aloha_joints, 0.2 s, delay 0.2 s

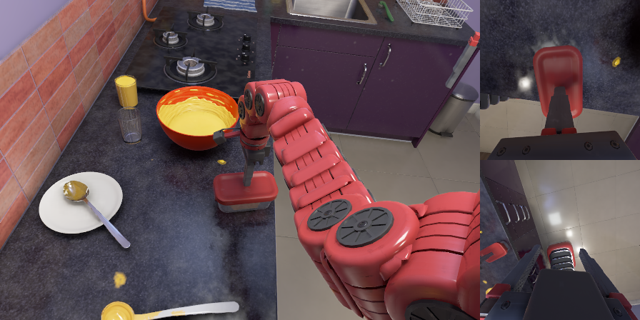R joints 40 34 -29 5 12 -39 41, 665 -121 389, -1 0 -100, -31 -95 0, 80. L joints 58 14 -27 11 -37 -33 -97, 592 340 86, -1 -1 -100, 97 25 -1, 0. Torso joints 887. Camera 3 393 743, 71 -3 -70, 5 -99 10
[1.008, 0.242, -0.466, 0.189, -0.646, -0.570, -1.692, 0.00, 0.702, 0.599, -0.506, 0.085, 0.216, -0.674, 0.707, 1.00, 0.887]

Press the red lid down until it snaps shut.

[1.007, 0.244, -0.456, 0.179, -0.627, -0.557, -1.680, 0.00, 0.702, 0.599, -0.506, 0.085, 0.216, -0.674, 0.707, 1.00, 0.887]
